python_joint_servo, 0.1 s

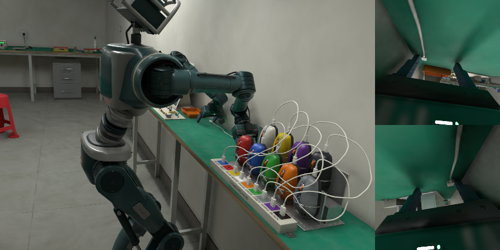R joints 90 6 -124 70 85 -101 -22, 491 -178 816, -6 -71 -70, 100 -8 0, 86. L joints 93 23 -127 78 72 -91 -36, 530 303 816, 6 70 -71, -100 9 0, 85. Torso joints 349. Base. Camera -345 -1253 1307, 42 86 -28, 90 -42 7
right.servo_j([1.571, 0.106, -2.156, 1.223, 1.488, -1.763, -0.377])
right.gripper.move(0.086)
left.servo_j([1.623, 0.409, -2.213, 1.360, 1.255, -1.586, -0.626])
left.gripper.move(0.085)
torso.move(0.349)
base.move(0.000, 0.000, 0.000)

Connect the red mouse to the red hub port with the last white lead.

right.servo_j([1.565, 0.101, -2.157, 1.208, 1.492, -1.765, -0.392])
right.gripper.move(0.046)
left.servo_j([1.621, 0.413, -2.212, 1.365, 1.251, -1.578, -0.620])
left.gripper.move(0.045)
